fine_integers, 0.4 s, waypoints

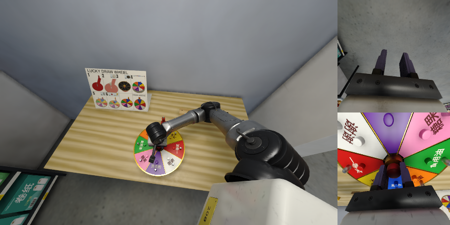R 359 -194 94, 0 0 -100, 84 54 0, 31. L 360 330 188, 0 0 -100, -86 -51 0, 34. Base. Head -56 57. Camera 199 -58 737, 31 -46 -83, -83 -56 0
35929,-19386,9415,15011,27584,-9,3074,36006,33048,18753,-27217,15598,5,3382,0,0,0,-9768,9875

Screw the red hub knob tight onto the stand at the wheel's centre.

35981,-19472,9416,15116,27503,58,4074,36023,33014,18734,-27220,15600,6,3382,-1,0,-1,-9766,9875
